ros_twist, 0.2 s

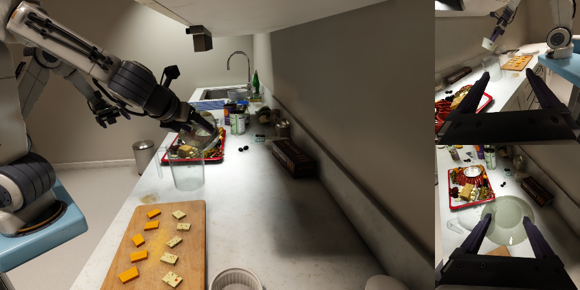R 663 -360 1134, 75 25 -62, 31 -95 0, 70. L 608 78 1101, -14 -99 -7, -98 14 -12, 80. Camera 296 -838 1336, 61 69 -38, 72 -69 -8

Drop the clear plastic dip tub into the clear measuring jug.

right_twist: {linear: {x: 0.005, y: 0.046, z: -0.004}, angular: {x: -0.10, y: 0.22, z: 0.04}}
right_gripper: {position: 0.080}
left_twist: {linear: {x: 0.000, y: 0.000, z: 0.000}, angular: {x: 0.00, y: 0.00, z: 0.00}}
left_gripper: {position: 0.080}
